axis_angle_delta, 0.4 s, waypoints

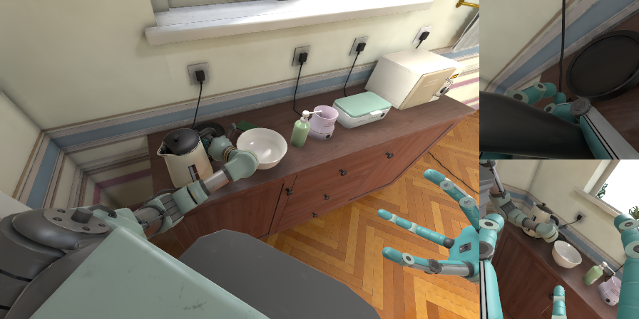R 360 -151 299, 17 98 0, 98 -17 1, 142, tips 0 -82 147, 71 41 147, -71 41 147. L 532 417 99, 34 91 -22, 89 -39 -23, 17, tips 0 -28 105, 8 -8 147, -9 -5 147. Camera 95 35 622, 58 30 -75, 46 -89 0

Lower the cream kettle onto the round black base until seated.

right position: -0.1 0.1 0.0; index: 0.0 0.0 0.0
left position: 0.8 -0.2 7.1; rotation: 0.14 0.00 -0.99 8.2; gripper: 1.8; thumb: 0.0 -0.4 -0.5; index: 0.1 1.3 -0.2; middle: -0.1 0.0 0.0
